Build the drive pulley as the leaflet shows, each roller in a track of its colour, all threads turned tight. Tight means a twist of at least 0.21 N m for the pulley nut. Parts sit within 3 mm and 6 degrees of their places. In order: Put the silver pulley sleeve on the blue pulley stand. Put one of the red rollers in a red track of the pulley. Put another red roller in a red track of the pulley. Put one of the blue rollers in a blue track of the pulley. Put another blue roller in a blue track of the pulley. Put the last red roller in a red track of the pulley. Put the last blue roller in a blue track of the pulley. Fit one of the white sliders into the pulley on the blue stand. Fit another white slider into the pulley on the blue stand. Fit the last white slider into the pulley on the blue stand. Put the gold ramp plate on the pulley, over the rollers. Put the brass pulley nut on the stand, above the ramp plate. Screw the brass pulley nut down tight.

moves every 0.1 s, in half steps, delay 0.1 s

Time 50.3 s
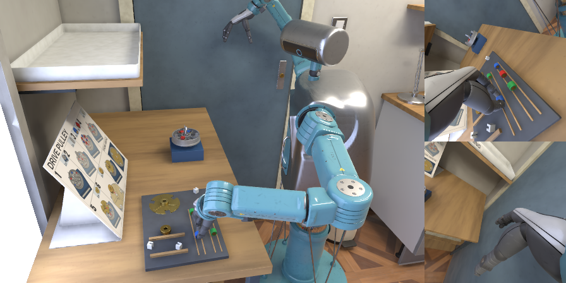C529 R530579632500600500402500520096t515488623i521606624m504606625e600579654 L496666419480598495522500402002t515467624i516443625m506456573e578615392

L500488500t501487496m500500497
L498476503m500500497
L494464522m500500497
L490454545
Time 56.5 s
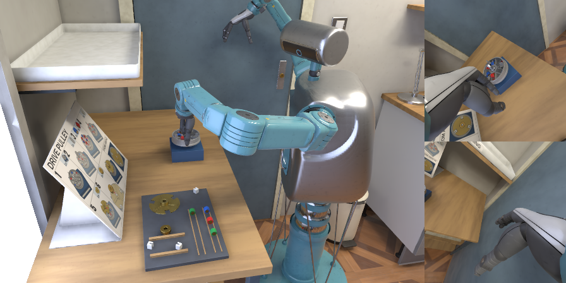C529 R530579632500600500402500520096t515488623i521606624m504606625e599580654 L481640503497599485522486403011t515471624i515435626m507456573e521590424

L539520386506502510500m500500501
L538524385506502510500
L537526387506500510500
L537526387504500509500
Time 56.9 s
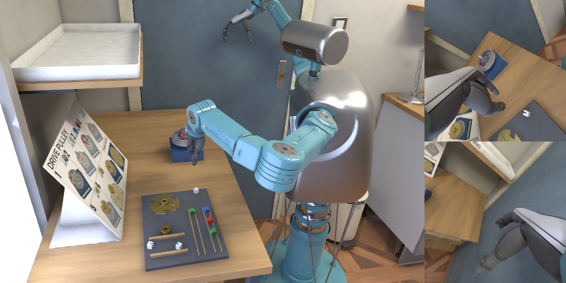C529 R530579632500600500402500520096t515488623i521606624m504606625e599580654 L490644475488599491521494403011t515471624i515435626m507456574e541600403

L537526387505502508500
L536530389505502508500
L535532390503500506500
L532534398501500503500e587536491
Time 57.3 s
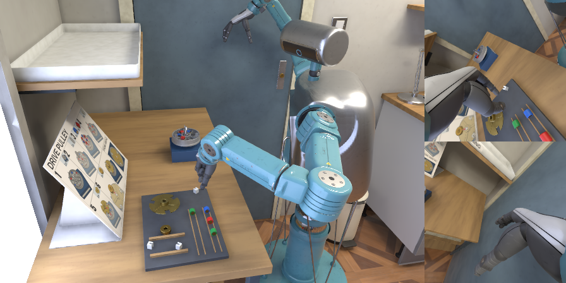C529 R530579632500600500402500520096t515488623i521606624m504606625e599580654 L497650451481598495521499402011t515471624i515435626m507456574e565611393

L527532411e567534497
L519528437500500500500e544522500
L512520460
L506512482
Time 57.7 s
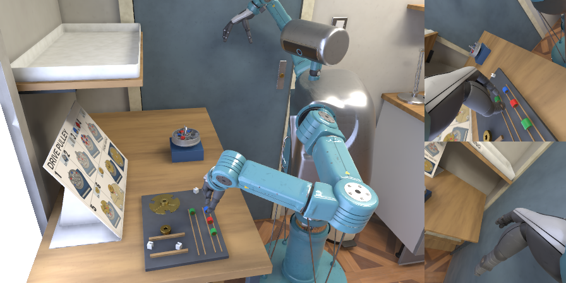C529 R530578632500600500402500520096t515488623i521606624m504606625e600580654 L502657435480598496521501402011t515471624i515435626m507456574e580618392

L501506494
hold
hold
hold
L501510503
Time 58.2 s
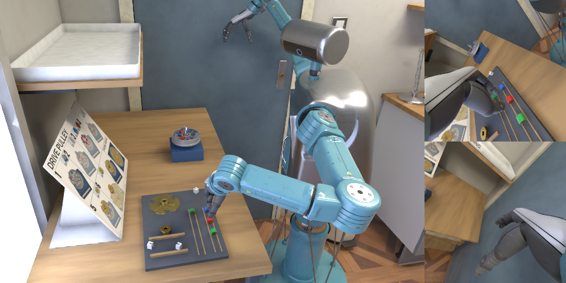C529 R530579632500600500402500520096t515488623i521606624m504606625e600580654 L503658433480598496521500402011t515471624i515435626m507456574e582618392

L504520505500498500500
L505526503
L503528502500498500500
L502526501
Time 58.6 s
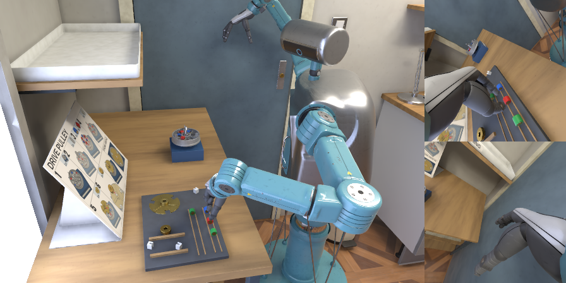C529 R530579632500600500402500520096t515488623i521606624m504606625e600580654 L504661434480598496522500402011t515471624i515435626m507456574e583618392

L500524500t500498500i500503500
L500514500t500496500i500506500
L500504500
Lt500496500i500506500
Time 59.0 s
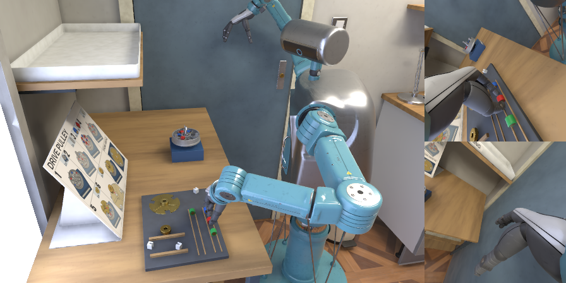C529 R530579632500600500402500520096t515488623i521606624m504606625e600580654 L504666434480598495522500403008t515470624i515437626m507456574e583618392

Lt500496500i501506500
Lt500501500i500502499
Lt501496499i501506498m500500499
Lt501490497i502510496m500500497
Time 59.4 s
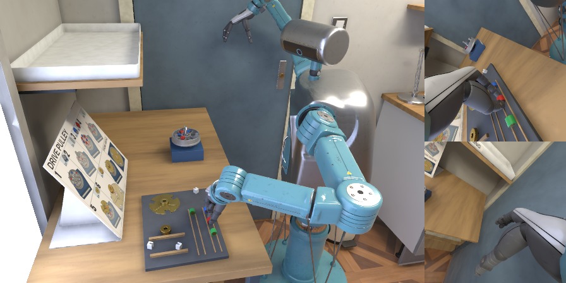C529 R530579632500600500402500520096t515488623i521606624m504606625e600580654 L504666434480598495522500403004t515468625i516441626m507456574e583618392

L500498500t501486496i502512496
L500488500m500500497
L500476504t502487496i502513496m500500497
L495462520t502487496m500500497
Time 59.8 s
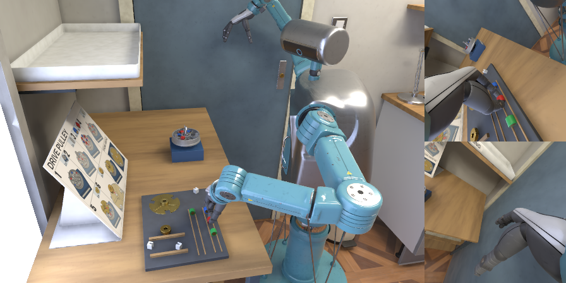C529 R530579632500600500402500520096t515488623i521606624m504606625e600580654 L504665434480598495522500403002t515467624i516443625m507456571e583618392

L491454543i502513495m500500497
L487450573498500499500m500500497
L483452597498500496500
L480456609497500494500m500500497
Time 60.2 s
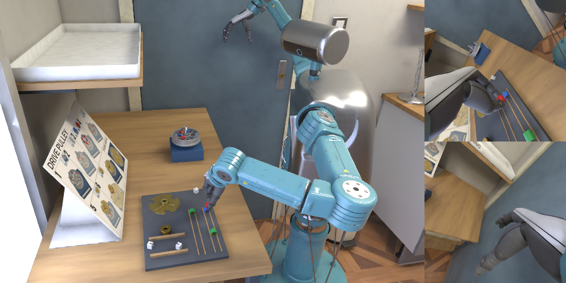C529 R530579632500600500402500520096t515488623i521606624m504606625e600580654 L502656443480598495523499403002t515467624i516443625m507456568e578615392

L478462612497502494500
L477466614496502491500m500500497
L478468617497500489500
Re500502500 L478472617494500490500e387444558
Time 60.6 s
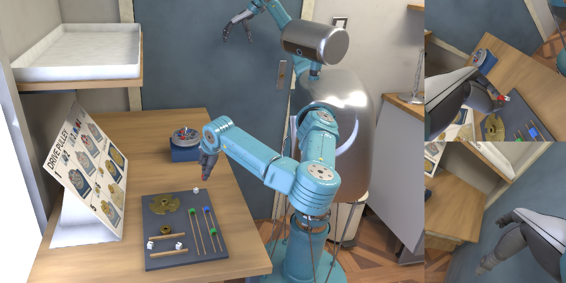C529 R530579632500600500402500520096t515488623i521606624m504606625e600580654 L498647467486599492521495402002t515467624i516443625m507456565e556607396

L478476617494500490500e392438573
L478476617494500490500
L477480619497502489500
L477484619496502491500
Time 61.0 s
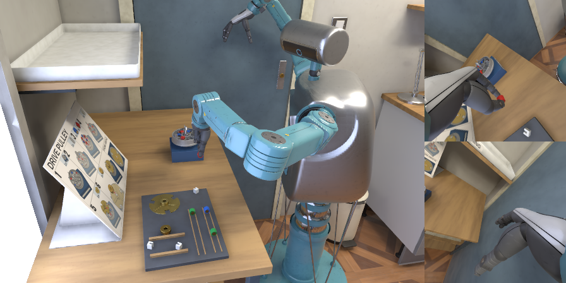C529 R530579632500600500402500520096t515488623i521606624m504606625e600580654 L493642492494599487521489403002t515467624i516443625m507456564e532594411

L477488619496502491500e428466611
L478492620495500492500e440470613
L479498618497500494500e450480617
L480508609
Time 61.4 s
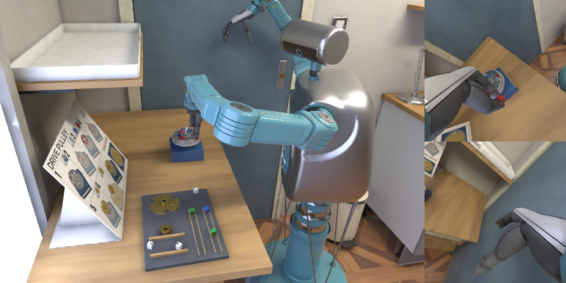C529 R530579632500600500402500520096t515488623i521606624m504606625e600580654 L488639517501599484519484403002t515467624i516443625m507456564e516587435

L482518594
L487526562
L493528531
L498520511
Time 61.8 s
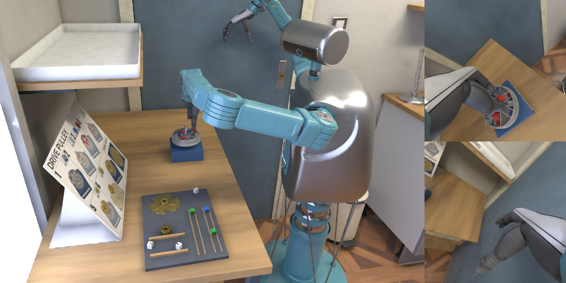C529 R530579632500600500402500520096t515488623i521606624m504606625e600580654 L485642537503598483519482403002t515467624i516443625m507456563e509588454

L499508502500500500500
hold
hold
L500500500
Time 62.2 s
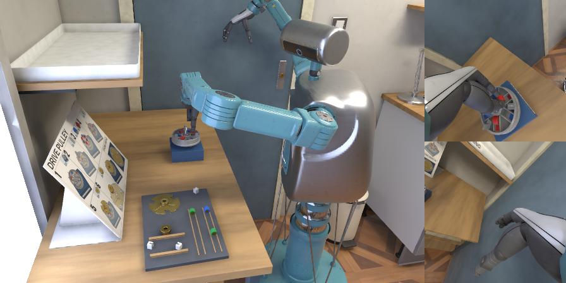C529 R530579632500600500402500520096t515488623i521606624m504606625e600580654 L484645538503598483519482403002t515467624i516443625m507456564e509589455

hold
L500502500
L500506500502498501500
L498512499502496501500
L499512497
L500510500
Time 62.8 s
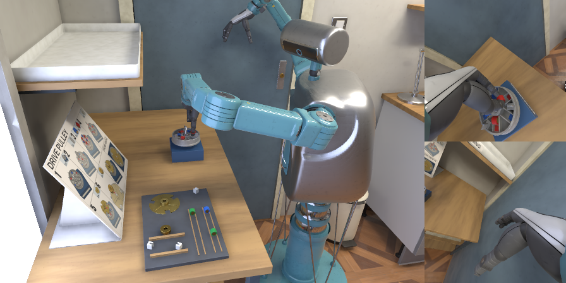C529 R530579632500600500402500520096t515488623i521606624m504606625e600580654 L484646538503599484520483403002t515467624i516443625m507456563e509590455

L501508503
L500506504
hold
L499502502
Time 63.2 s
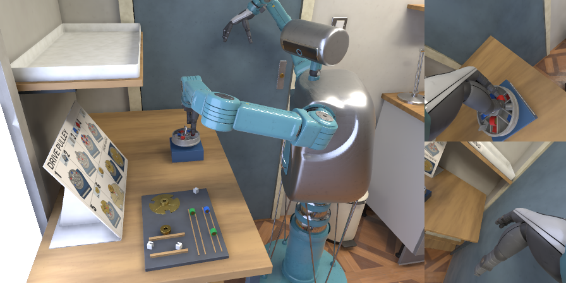C529 R530579632500600500402500520096t515488623i521606624m504606625e600580654 L484648539503599484520483404002t515467624i516443625m507456563e508590455

hold
L500502500
hold
L500502500
hold
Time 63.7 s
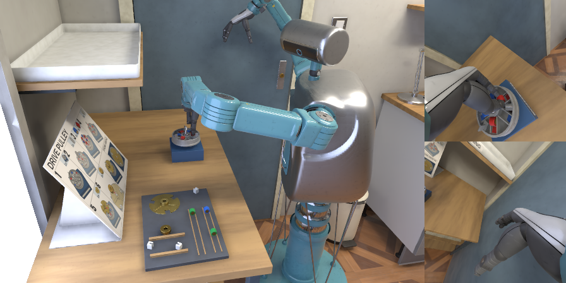C529 R530579632500600500402500520096t515488623i521606624m504606625e600580654 L484648539503599484520483404002t515467624i516443625m507456563e508591455

hold
L500500500499500502500t502490497i502509497m500499499
L500500500500500504500t501497499i501503499m500500499
Lt500501500i500499500m500501500
L500500500500500500500i499499500m500501501
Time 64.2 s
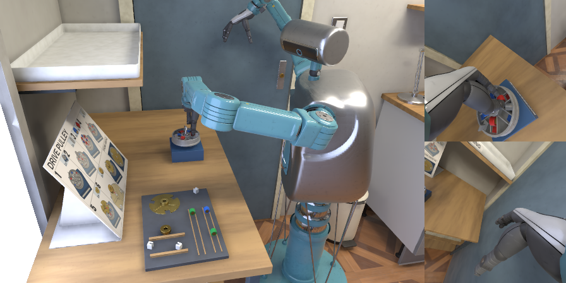C529 R530579632500600500402500520096t515488623i521606624m504606625e600580654 L484648539502599483521483404003t515467624i516443625m507455563e508590455

Lt499502500i499498500
L500500500499500497500t500502500i500498500
Lt500503500
L500498500501500498500t500501500i500497500m500500501
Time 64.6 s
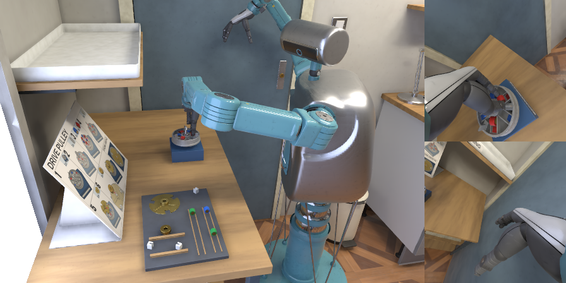C529 R530579632500600500402500520096t515488623i521606624m504606625e600580654 L484648539502599483521483404006t515469624i516440626m507456564e508590455

L500488500t500499500m500500502
L500476496m500500507e505484496
L504462481t500499500m499500505e510474483
L508456458t500502500i499497500
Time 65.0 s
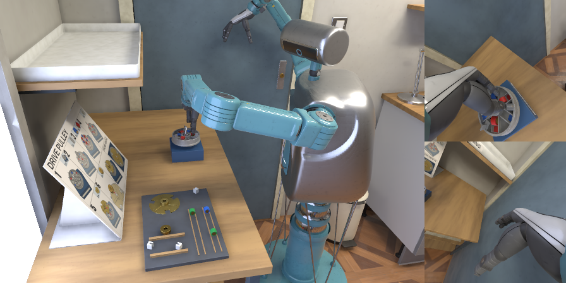C529 R530579632500600500402500520096t515488623i521606624m504606625e600580654 L484646538503599484520483404008t515470624i516438626m507456566e509589455

L511464425501500503500m500500502
L517480396502502504500m500500502
L521494382503502506500m500500502
L522506380505504508500m500500502e557518383
